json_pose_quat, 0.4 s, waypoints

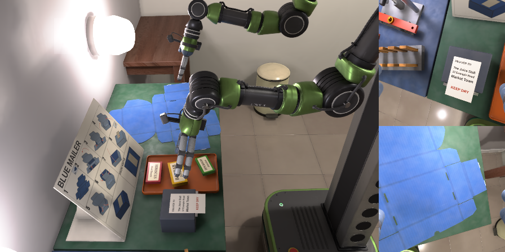R 626 -273 274, 29 -34 -89, -10 -94 33, 126, tips 0 -75 146, 12 74 147, -12 74 147. L 622 282 275, 29 34 -89, 11 -94 -32, 126, tips 0 75 145, 12 -74 147, -12 -74 147. Base. Camera 567 954 953, 3 -77 -64, -100 0 -5
{"right": {"position": [0.626, -0.273, 0.274], "rotation": [0.172, 0.972, -0.024, 0.156], "gripper": 0.126, "thumb": [0.000, -0.075, 0.146], "index": [0.012, 0.074, 0.147], "middle": [-0.012, 0.074, 0.147]}, "left": {"position": [0.622, 0.282, 0.275], "rotation": [0.171, -0.972, -0.030, -0.155], "gripper": 0.126, "thumb": [0.000, 0.075, 0.145], "index": [0.012, -0.074, 0.147], "middle": [-0.012, -0.074, 0.147]}, "base": [0.000, 0.000, 0.000]}

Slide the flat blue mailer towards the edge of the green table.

{"right": {"position": [0.626, -0.274, 0.274], "rotation": [0.171, 0.973, -0.024, 0.155]}, "left": {"position": [0.623, 0.282, 0.275], "rotation": [0.172, -0.972, -0.030, -0.155]}, "base": [0.013, -0.119, 0.018]}
